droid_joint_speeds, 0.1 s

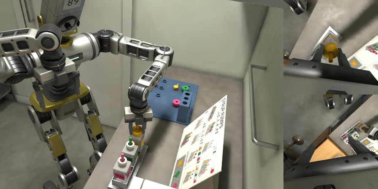R joints 144 41 -111 102 -49 98 -123, 364 -175 404, 0 0 -100, 0 100 0, 110. L joints 87 31 -91 99 -93 88 -145, 440 100 138, 0 0 -100, 55 83 0, 43. Torso joints 378. Base. Camera 1006 -431 920, -58 55 -60, 67 74 5

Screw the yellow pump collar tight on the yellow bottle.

[0.00, 0.00, 0.00, 0.00, 0.00, 0.00, 0.00, 0.00, 0.00, 0.00, 0.00, 0.00, 0.00, 0.00, 0.04, 0.51, 0.000, 0.000, 0.000, 0.00]
